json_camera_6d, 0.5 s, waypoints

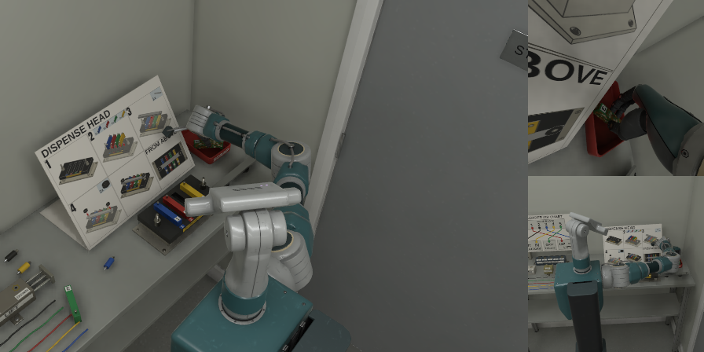R -173 -110 1853, 15 59 79, -19 -77 61, 10, tips 15 34 124, 24 59 125, 6 59 125, -10 43 56, -22 41 51. Base. Camera 1331, 12 -68 -73
{"arm": {"position": [-0.173, -0.110, 1.853], "rotation": [-0.971, 0.240, 0.004, -0.188, -0.770, 0.609], "gripper": 0.010, "thumb": [0.015, 0.034, 0.124], "index": [0.024, 0.059, 0.125], "middle": [0.006, 0.059, 0.125], "ring": [-0.010, 0.043, 0.056], "little": [-0.022, 0.041, 0.051]}, "base": [0.000, 0.000, 0.000]}

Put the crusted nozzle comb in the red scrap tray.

{"arm": {"position": [-0.173, -0.109, 1.853], "rotation": [-0.970, 0.241, 0.004, -0.189, -0.770, 0.609], "gripper": 0.018, "thumb": [0.014, 0.030, 0.124], "index": [0.024, 0.064, 0.125], "middle": [0.006, 0.064, 0.125], "ring": [-0.010, 0.042, 0.056], "little": [-0.021, 0.041, 0.052]}, "base": [0.000, 0.000, 0.000]}
